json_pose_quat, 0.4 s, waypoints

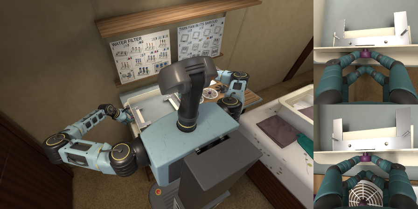R 469 -286 46, -16 39 -91, 98 -4 -19, 18, tips 18 -17 130, 19 17 131, -19 6 127, -19 -6 127. L 486 136 43, 15 -52 -84, -98 3 -19, 19, tips 19 17 130, 19 -18 131, -19 -6 127, -19 6 127. Base. Camera -188 204 828, 64 -27 -72, -44 -90 -6
{"right": {"position": [0.469, -0.286, 0.046], "rotation": [0.202, -0.717, -0.663, -0.075], "gripper": 0.018, "thumb": [0.018, -0.017, 0.130], "index": [0.019, 0.017, 0.131], "middle": [-0.019, 0.006, 0.127], "ring": [-0.019, -0.006, 0.127]}, "left": {"position": [0.486, 0.136, 0.043], "rotation": [0.127, 0.650, -0.707, 0.250], "gripper": 0.019, "thumb": [0.019, 0.017, 0.130], "index": [0.019, -0.018, 0.131], "middle": [-0.019, -0.006, 0.127], "ring": [-0.019, 0.006, 0.127]}, "base": [0.000, 0.000, 0.000]}

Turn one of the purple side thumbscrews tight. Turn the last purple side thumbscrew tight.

{"right": {"position": [0.469, -0.286, 0.045], "rotation": [0.336, -0.716, -0.608, 0.067], "gripper": 0.005, "thumb": [0.018, -0.016, 0.130], "index": [0.019, 0.015, 0.130], "middle": [-0.019, 0.005, 0.127], "ring": [-0.019, -0.005, 0.126]}, "left": {"position": [0.488, 0.138, 0.042], "rotation": [-0.009, 0.578, -0.718, 0.388], "gripper": 0.005, "thumb": [0.019, 0.016, 0.130], "index": [0.019, -0.016, 0.130], "middle": [-0.019, -0.005, 0.126], "ring": [-0.019, 0.005, 0.126]}}
